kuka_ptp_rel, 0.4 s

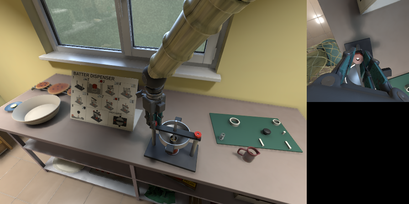R joints 150 -13 40 111 -15 -38 172, 554 178 187, 0 1 -100, 87 -49 0, 24. Torso joints 603. Base. Camera 131 29 663, 73 26 -63, 34 -94 0

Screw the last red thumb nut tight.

PTP_REL {A1 0.07, A2 -0.08, A3 -0.02, A4 0.02, A5 0.04, A6 0.05, A7 0.10}
GRIP(41.4)
